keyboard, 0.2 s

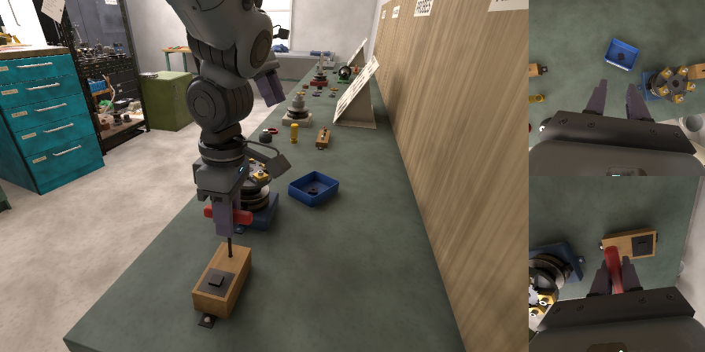R -58 302 365, -1 100 0, -26 0 -97, 21. L 32 187 739, 42 87 -28, -56 0 -83, 36. Base. Camera 424, 1 50 87, 100 -1 0

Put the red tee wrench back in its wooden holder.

R> f3 x21
